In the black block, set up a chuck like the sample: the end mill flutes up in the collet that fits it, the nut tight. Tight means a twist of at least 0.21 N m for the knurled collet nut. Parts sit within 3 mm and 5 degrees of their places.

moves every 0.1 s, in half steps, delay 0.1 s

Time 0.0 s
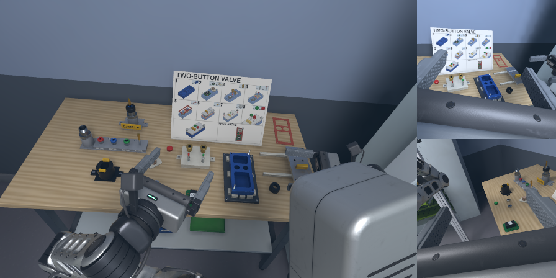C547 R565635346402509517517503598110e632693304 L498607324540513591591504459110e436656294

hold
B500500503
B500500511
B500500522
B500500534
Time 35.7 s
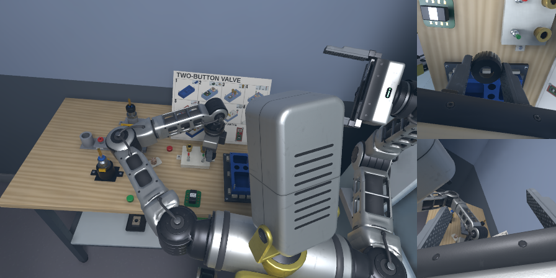C547 R559569349404502529518426565110e628633358 L516685395501600500518500598041e453644367

L392488510501464502500
L391488506501464502500
L391488501500466500500
L390488497500466500500
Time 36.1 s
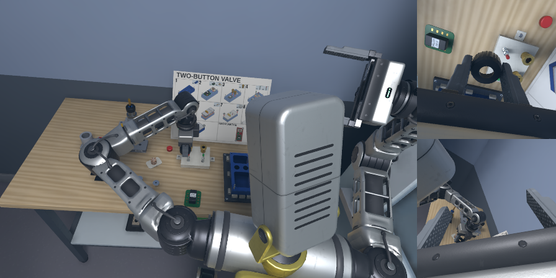C547 R559569349404502529518426565110e628633358 L492682397500600500492500600041e439645355

L391488491498466501500
L391488489498466501500
L392488486500466500500
L391488484501464502500
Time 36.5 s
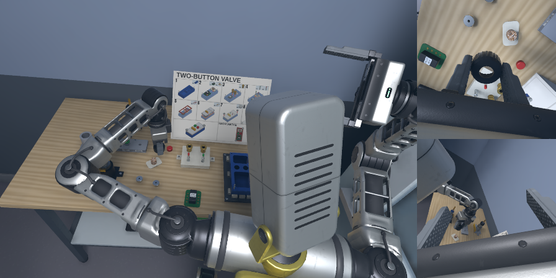C547 R559569349404502529518426565110e628633358 L469680395501600500467501595041e430645340

L391488484500464503500
L391490484498466501500
L392490486500466500500
L391492489501466502500
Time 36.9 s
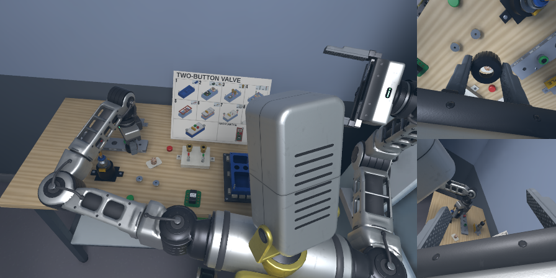C547 R559569349404502529518426565110e628633358 L446677391501600499444501583041e425646328

L394496499501466502500
L400502507500466500500
L423506508498464501500
L449504507500468503500
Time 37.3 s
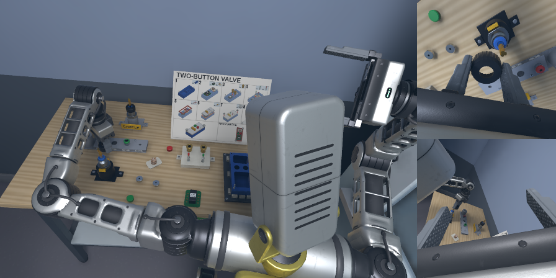C547 R559569349404502530518426565110e628633358 L424677391501600500425501566041e424646323

L475502506501480502500
hold
hold
hold
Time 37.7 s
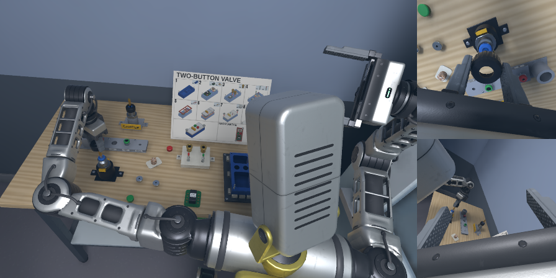C547 R559569349404502530518426565110e628633358 L419678391500600500417500556041e424646323

L503516500
L504536499
L503554500
L500560500
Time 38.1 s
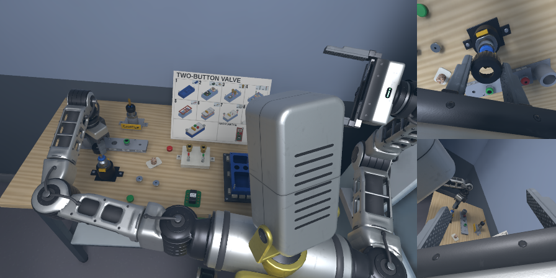C547 R559569349404502530518426565110e628633358 L419683392500600500417500556041e423646322

L502552499
L502536499
L500524500
L500516500
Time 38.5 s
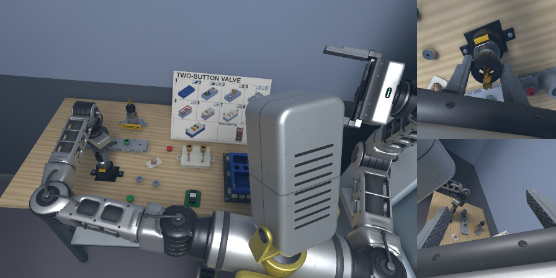C547 R559569349404502530518426565110e628633358 L419693392500600500417500556041e423647320

L500510500
hold
hold
L501504502500544500500
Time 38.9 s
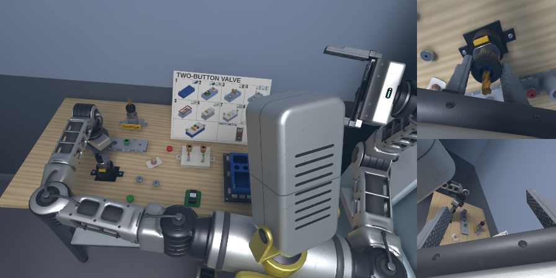C547 R559569349404502529518426565110e628633358 L419694391501600500417500556041e423647320

L501504502498586501500
L501504502498606501500
L501504502500608500500
L501504502500608500500
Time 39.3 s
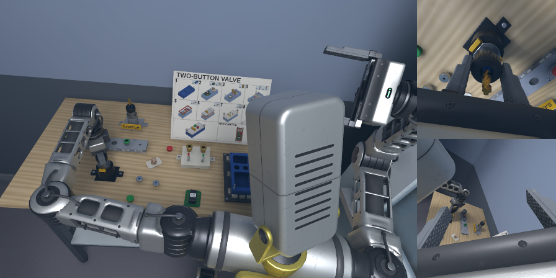C547 R559569349404502530518426565110e628634358 L419694391500600500463500593041e423647320

L501504502500608500500
L501504502500608500500
L501504502500608500500
L501504502500608500500
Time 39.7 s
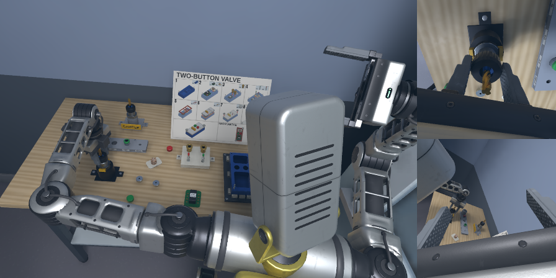C547 R559569349404502530518426565110e628633358 L419694391500600500539500592041e423646320

L501504502500608500500
L501504502500608500500
L501504502500608500500
L501504502500610500500
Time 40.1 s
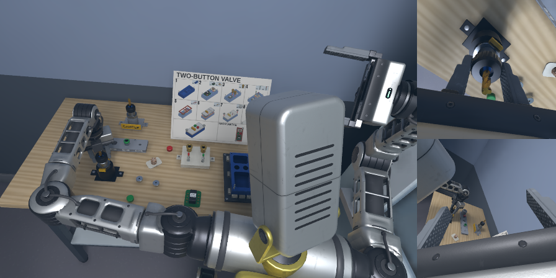C547 R559569348404502530518426565110e628633358 L419694391500600500592500538041e423646320

L501504502500610500500
L501504502500608500500e500506500
L501504502500608500500
L501504502500608500500
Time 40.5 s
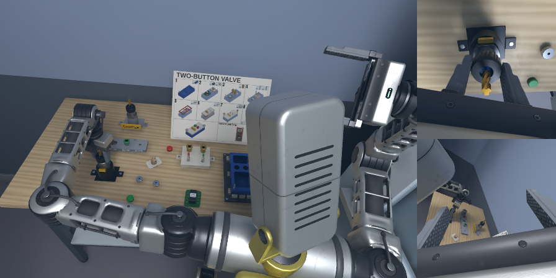C547 R559569349404502530518426565110e628634358 L419694391500600500592500462041e423646320

L501504502500608500500
L501504502500608500500
L501504502500608500500
L501504502500608500500
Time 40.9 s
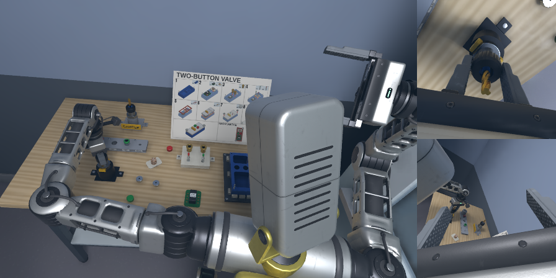C547 R559569348404502530518426565110e628633358 L419694391500600500539500408041e423647320

L501504502500608500500
L501504502500608500500
L501504502500608500500
L501504502500608500500
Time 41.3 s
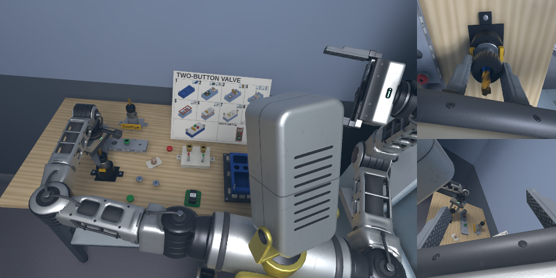C547 R559569348404502529518426565110e628634358 L419694391500600500462500407041e423646320

L501504502500610500500
L501504502500610500500
L501504502500600500500
L501504502500564500500
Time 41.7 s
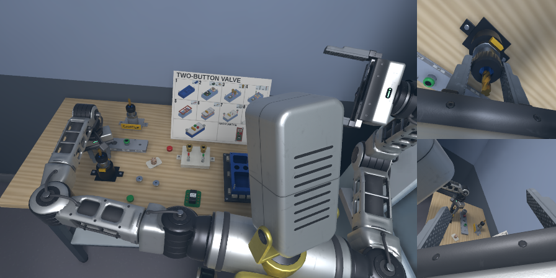C547 R559569349404502530518426565110e628634358 L419694391501600500408501461041e423646320

L501504502500526500500
hold
hold
L501504502500502500514
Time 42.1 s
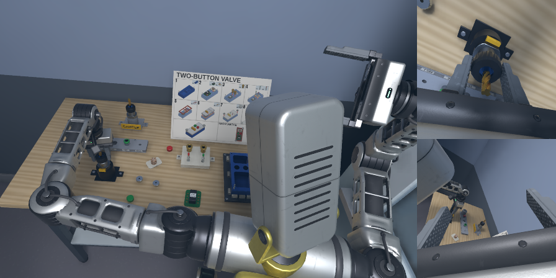C547 R559569349404502530518426565110e628634358 L419694391500600500402501479041e423646320

L501504502500500500509
hold
hold
L500500500500494500500
